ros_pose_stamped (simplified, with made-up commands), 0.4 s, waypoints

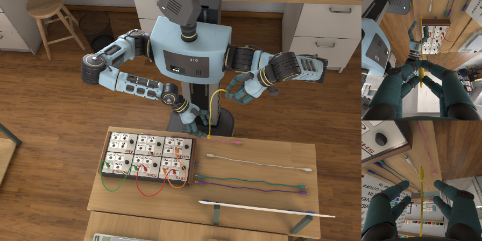R 344 131 141, 15 65 -74, -98 22 -1, 47, tips 19 -32 131, 19 31 131, -19 32 131, -19 -31 131. L 340 231 425, 9 -65 -75, 99 13 1, 0, tips 18 5 131, 19 -6 131, -19 -11 130, -19 8 130. Base. Camera 965 296 1383, -45 -19 -87, -26 96 -8
right_pose: {position: {x: 0.3435, y: 0.1311, z: 0.1409}, orientation: {x: -0.584, y: 0.729, z: 0.221, w: 0.281}}
right_gripper: {position: 0.0467}
right_thumb: {thumb_x: 0.0185, thumb_y: -0.0316, thumb_z: 0.1311}
right_index: {index_x: 0.0186, index_y: 0.0313, index_z: 0.1309}
right_middle: {middle_x: -0.0186, middle_y: 0.0317, middle_z: 0.1311}
right_ring: {ring_x: -0.0186, ring_y: -0.0308, ring_z: 0.1310}
left_pose: {position: {x: 0.3397, y: 0.2310, z: 0.4255}, orientation: {x: 0.619, y: 0.702, z: -0.231, w: 0.267}}
left_gripper: {position: 0.0000}
left_thumb: {thumb_x: 0.0184, thumb_y: 0.0049, thumb_z: 0.1309}
left_index: {index_x: 0.0186, index_y: -0.0060, index_z: 0.1314}
left_middle: {middle_x: -0.0186, middle_y: -0.0107, middle_z: 0.1300}
left_ring: {ring_x: -0.0186, ring_y: 0.0079, ring_z: 0.1303}
base: {forward: 0.0000, left: 0.0000, turn_left: 0.000}

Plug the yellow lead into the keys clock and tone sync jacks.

right_pose: {position: {x: 0.3439, y: 0.1313, z: 0.1408}, orientation: {x: -0.584, y: 0.729, z: 0.222, w: 0.281}}
right_gripper: {position: 0.0473}
right_thumb: {thumb_x: 0.0184, thumb_y: -0.0315, thumb_z: 0.1306}
right_index: {index_x: 0.0186, index_y: 0.0315, index_z: 0.1309}
right_middle: {middle_x: -0.0186, middle_y: 0.0314, middle_z: 0.1311}
right_ring: {ring_x: -0.0186, ring_y: -0.0303, ring_z: 0.1310}
left_pose: {position: {x: 0.3397, y: 0.2297, z: 0.4660}, orientation: {x: 0.617, y: 0.700, z: -0.237, w: 0.270}}
left_gripper: {position: 0.0003}
left_thumb: {thumb_x: 0.0184, thumb_y: -0.0034, thumb_z: 0.1271}
left_index: {index_x: 0.0186, index_y: 0.0077, index_z: 0.1247}
left_middle: {middle_x: -0.0186, middle_y: -0.0007, middle_z: 0.1258}
left_ring: {ring_x: -0.0186, ring_y: -0.0023, ring_z: 0.1259}
